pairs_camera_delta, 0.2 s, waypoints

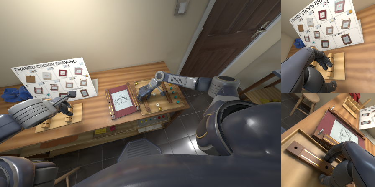R 30 43 741, 0 54 84, -96 24 -15, 37, tips 15 21 124, 23 73 125, 7 73 125, -10 40 66, -21 39 60. L -378 90 496, 0 54 84, 68 62 -39, 35, tips 15 -22 124, 24 -71 125, 7 -72 125, -10 -40 66, -21 -39 60. Base. Head -13 57. Camera 1467, 0 -54 -84

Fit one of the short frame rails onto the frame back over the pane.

R: position x=+0 y=+0 z=+0 rotation rx=-0.2 ry=-0.4 rz=-0.3 grip=-1 thumb thumb_x=+0 thumb_y=+2 thumb_z=+0 index index_x=+0 index_y=-2 index_z=+0 middle middle_x=+0 middle_y=-2 middle_z=+0 ring ring_x=+0 ring_y=+1 ring_z=-1 little little_x=-1 little_y=+1 little_z=-1 | L: position x=+0 y=+0 z=+0 rotation rx=-0.2 ry=+0.0 rz=-0.7 grip=+1 thumb thumb_x=+0 thumb_y=+0 thumb_z=+0 index index_x=+0 index_y=+0 index_z=+0 middle middle_x=+0 middle_y=-1 middle_z=+0 little little_x=+0 little_y=+0 little_z=-1 | base forward=+0 left=+0 turn_left=+0.0 | head pan=+0.1 tilt=-0.1
